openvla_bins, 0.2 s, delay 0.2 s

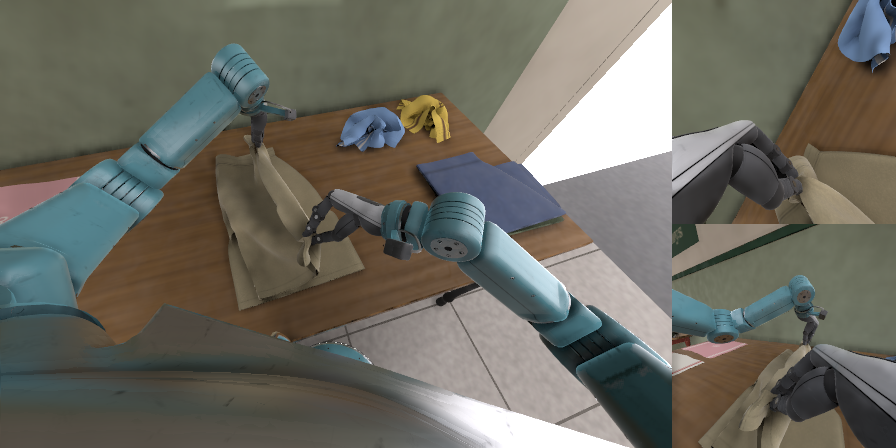R -41 19 398, -71 53 45, -42 -84 34, 0, tips 15 39 124, 22 51 126, 7 52 125. L -204 -226 589, -25 54 80, 12 84 -53, 0, tips 16 -29 124, 20 -42 123, 5 -41 122. Base. Head 15 58. Camera 1294, 0 -53 -85

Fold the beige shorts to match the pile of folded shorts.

122 130 127 128 126 127 0 128 128 128 128 128 128 128 128 128 121 130 127 128 126 127 0 128 128 128 128 128 128 128 128 128 130 124 127 128 128
